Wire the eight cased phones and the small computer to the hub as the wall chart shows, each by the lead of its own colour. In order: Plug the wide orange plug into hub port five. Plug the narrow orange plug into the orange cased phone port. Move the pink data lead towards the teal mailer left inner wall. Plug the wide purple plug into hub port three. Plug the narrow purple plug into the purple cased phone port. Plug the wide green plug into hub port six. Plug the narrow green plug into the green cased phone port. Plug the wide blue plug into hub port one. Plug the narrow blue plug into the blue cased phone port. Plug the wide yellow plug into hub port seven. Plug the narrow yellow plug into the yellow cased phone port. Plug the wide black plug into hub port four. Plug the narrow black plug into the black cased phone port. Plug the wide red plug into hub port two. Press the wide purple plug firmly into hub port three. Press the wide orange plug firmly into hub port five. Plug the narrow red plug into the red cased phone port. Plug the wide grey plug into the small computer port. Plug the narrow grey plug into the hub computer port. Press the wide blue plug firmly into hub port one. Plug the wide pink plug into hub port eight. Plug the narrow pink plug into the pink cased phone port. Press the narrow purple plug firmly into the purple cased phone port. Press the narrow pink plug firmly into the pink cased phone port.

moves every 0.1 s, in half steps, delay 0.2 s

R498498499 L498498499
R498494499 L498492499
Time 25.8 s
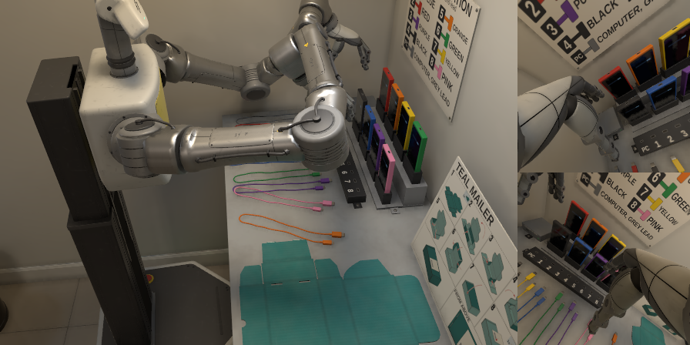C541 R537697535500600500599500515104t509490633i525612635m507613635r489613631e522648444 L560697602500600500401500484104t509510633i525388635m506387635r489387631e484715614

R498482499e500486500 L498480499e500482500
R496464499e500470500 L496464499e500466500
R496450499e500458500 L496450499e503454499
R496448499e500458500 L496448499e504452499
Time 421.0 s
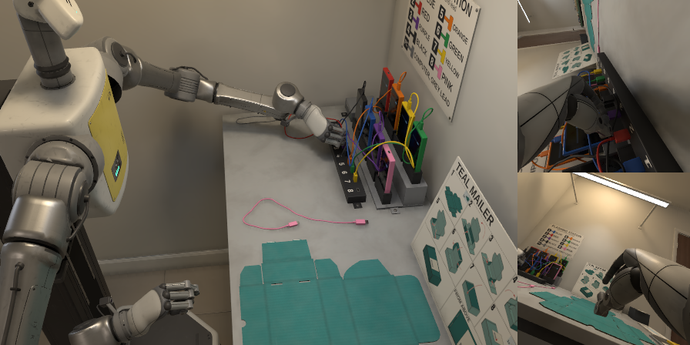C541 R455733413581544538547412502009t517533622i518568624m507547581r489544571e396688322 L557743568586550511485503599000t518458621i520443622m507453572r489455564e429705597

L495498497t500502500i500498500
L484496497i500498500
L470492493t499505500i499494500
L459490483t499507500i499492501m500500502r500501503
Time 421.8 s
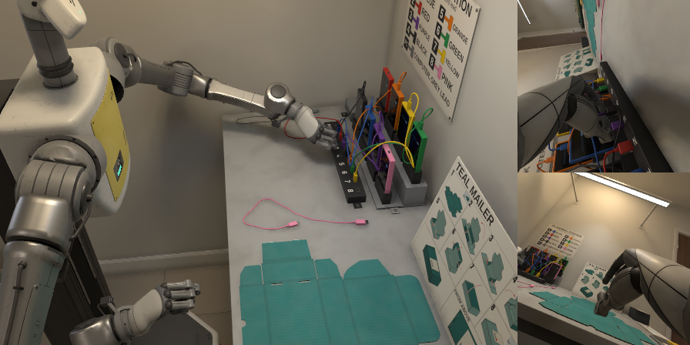C541 R455733414581544538547412502009t517533622i518568624m507547581r489544571e396688322 L548741562586550511485504599007t517466622i519433623m507454576r489457569e422702602

L497500439
L502500439r500500501
L511500448
L530502470
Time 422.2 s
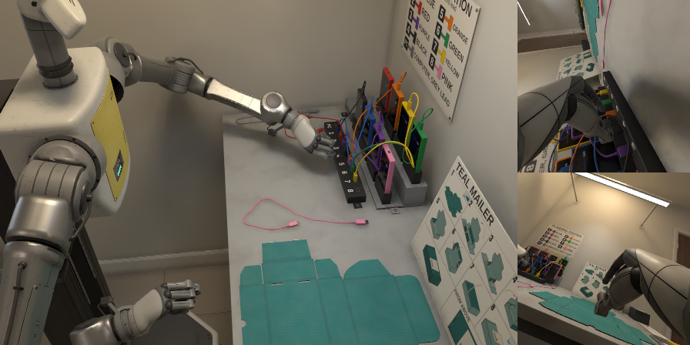C541 R455733413581544538547412502009t517533622i518568624m507547581r489544571e396688322 L547742549586550511485503599008t517466622i518432624m507453580r489456571e425699603

L543504489
L545502503
L538500509
L528498511
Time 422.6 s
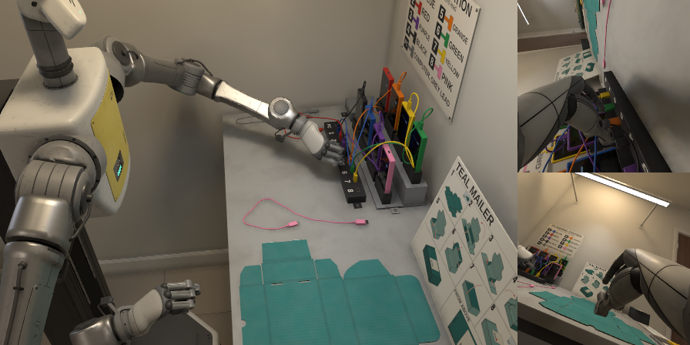C541 R455733413581544538547412502009t517533622i518568624m507547581r489544571e396688322 L554742545586550511485504599008t517466622i518432624m507453580r489457571e431700600

L516498508
hold
L500496500
hold
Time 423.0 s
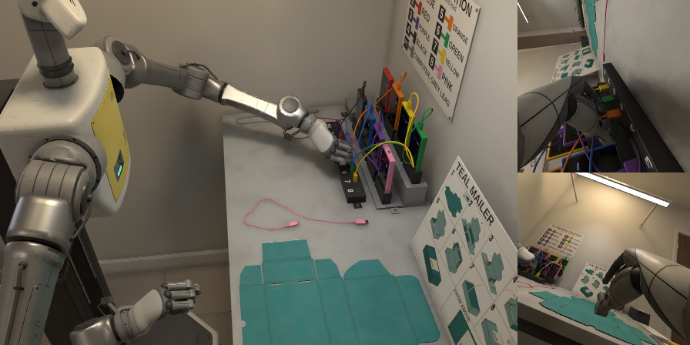C541 R455733413581544538547412502009t517533622i518568624m507547581r489544571e396688322 L559742547586551511485504599008t517466622i518432624m507453580r489457571e435702596

hold
Lt500498500i500502500
Lt501495500i501505500
Li501505500
Lt501495500i501506500
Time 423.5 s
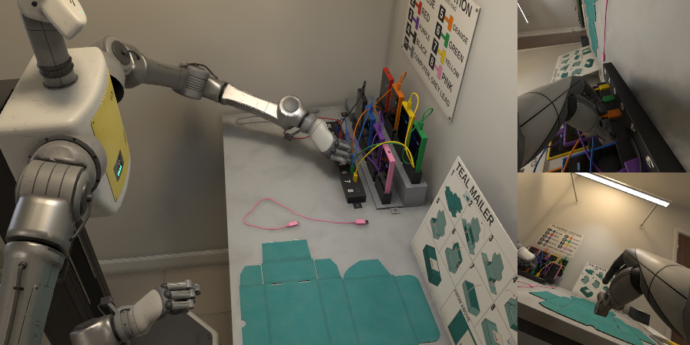C541 R455733413581544538547412502009t517533622i518568624m507547581r489544571e396688322 L559742547586550511485504599007t517466622i518433624m507453580r489457571e436702596

Lt500495498i500504498
Lt502484494i503514492m500500498r500500497
Lt500498500i500501500m500500501r500501500
Lt500495499i500504500m500500499r500500499
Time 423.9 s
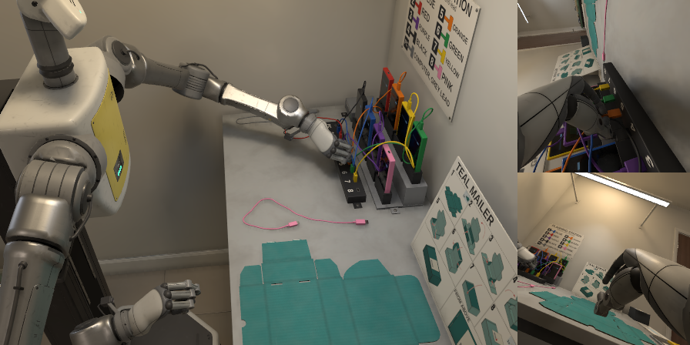C541 R455733414581544538547412502009t517533622i518568624m507547581r489544571e396688322 L559742547586550511485504599000t518460622i520440622m507453579r489456571e436702596

L498500499i499504499m500500499r500499499
L500504500t500499500i499499501m500500501r500499501
L500508500
L498512499i499498501
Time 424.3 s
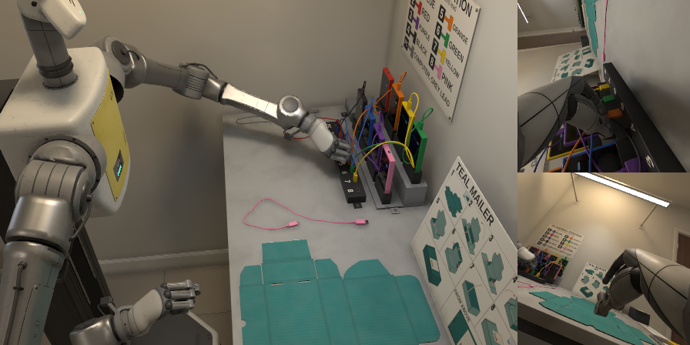C541 R455733413581544538547412502009t517533622i518568624m507547581r489544571e396688322 L559742547586550511485504599000t518460622i519441623m507453578r489456569e436702596

L498518499
L498522499t500498500
L498524499
L498526499t501496500
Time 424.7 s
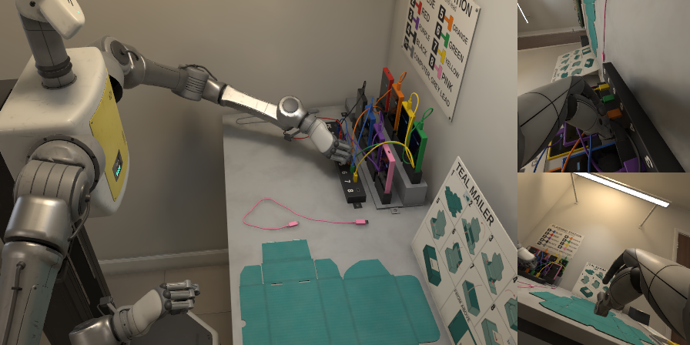C541 R455733413581544538547412502009t517533622i518568624m507547581r489544571e396688322 L559743547586550511485503599000t518461622i519439624m507453580r489456571e435703595

L498528499i500501500
Lt501495501
hold
Lt501494501
hold
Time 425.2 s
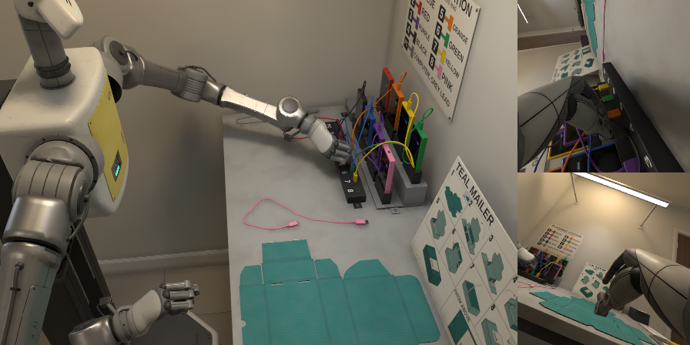C541 R454733413581544538547412502009t517533622i518568624m507547581r489544571e396688322 L559743547586549511485503599000t518461622i519439624m507453580r489456571e435704595

hold
Lt501494500
hold
Lt501493500
hold
Li500502499
Lt501493500
hold
Lt501493500
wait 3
Lt501492500
Li500500499
Li500500499
Li500500501
hold
Lt501493499i500500501
hold
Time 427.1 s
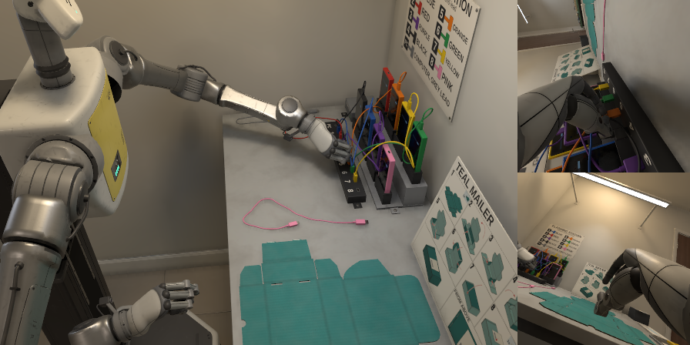C541 R454733413581544538547412502009t517533622i518568624m507547581r489544571e396688322 L559742548586549512485503599000t518459623i519440624m507453580r489456571e435703595

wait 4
Li499499500
hold
hold
Lt501492499
Li500501500
hold
hold
Lt501493498
hold
Lt501493499
hold
hold
hold
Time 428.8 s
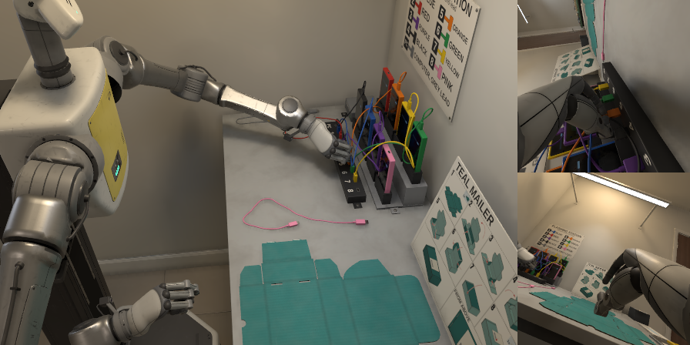C541 R454733413581544538547412502009t517533622i518568624m507547581r489544571e396688322 L559743548586549512485503599000t518460622i519440623m507453580r489456571e435703595

hold
Lt501493500
hold
Li500500499
hold
hold
hold
Lt501494500i500500501
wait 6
L500514496t500497500i499497500
L500502496t500501500i499492500e499500502
L500498496t500503500i499492500e498502499
L499498497t499504500i499495500e499504497
